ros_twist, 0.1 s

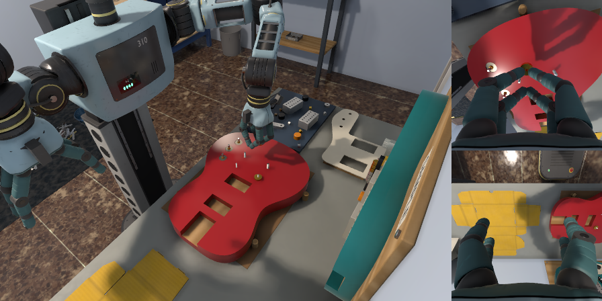R 354 -361 321, 0 0 -100, 0 100 0, 112, tips 19 -66 131, 19 66 131, -19 66 131, -19 -66 131. L 442 103 103, -2 -8 -100, 97 -26 0, 4, tips 18 10 130, 19 -11 130, -19 -6 130, -19 6 130. Base. Camera 777 -415 684, -47 53 -71, 80 60 -7

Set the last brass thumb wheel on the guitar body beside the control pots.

right_twist: {linear: {x: 0.000, y: -0.003, z: -0.001}, angular: {x: 0.00, y: 0.00, z: 0.00}}
right_gripper: {position: 0.112}
right_thumb: {thumb_x: 0.000, thumb_y: 0.000, thumb_z: 0.000}
right_index: {index_x: 0.000, index_y: 0.000, index_z: 0.000}
right_middle: {middle_x: 0.000, middle_y: 0.000, middle_z: 0.000}
right_ring: {ring_x: 0.000, ring_y: 0.000, ring_z: 0.000}
left_twist: {linear: {x: 0.020, y: -0.093, z: 0.005}, angular: {x: -0.01, y: 0.01, z: 2.03}}
left_gripper: {position: 0.000}
left_thumb: {thumb_x: 0.000, thumb_y: 0.000, thumb_z: 0.000}
left_index: {index_x: 0.000, index_y: 0.000, index_z: 0.000}
left_middle: {middle_x: 0.000, middle_y: 0.000, middle_z: 0.000}
left_ring: {ring_x: 0.000, ring_y: 0.000, ring_z: 0.000}
cmd_vel: {linear: {x: 0.000, y: 0.000}, angular: {z: 0.00}}
